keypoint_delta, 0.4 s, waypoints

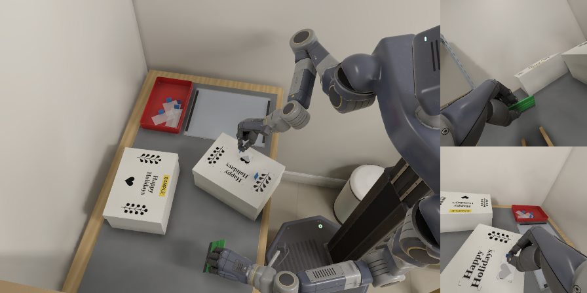R 79 1034 674, -27 92 -29, -74 -1 67, 0, tips 15 39 125, 17 50 125, 6 44 68, -10 41 61, -21 40 55. L -5 1114 329, -53 77 35, 75 62 -23, 1, tips 15 -38 124, 22 -53 125, 4 -54 125, -12 -54 120, -27 -53 109. Base. Camera 1209, 1 84 55, 100 -1 0

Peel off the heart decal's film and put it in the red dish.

R470500529499499501501501503t500506498i500497498m500500500r500500500l500500500 L500499500497498502504504500t501485494i498510496m500503499r500502499l500501501 B500500500
